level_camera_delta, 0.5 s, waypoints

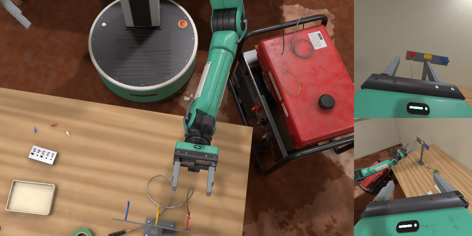R -356 633 372, 65 55 -52, -56 -12 -82, 110. L 38 837 97, -14 -45 -88, -99 1 15, 71. Camera 1066, 0 95 31, 100 0 0

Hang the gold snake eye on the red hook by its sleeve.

R500500500500500500500 L509501556499500500507
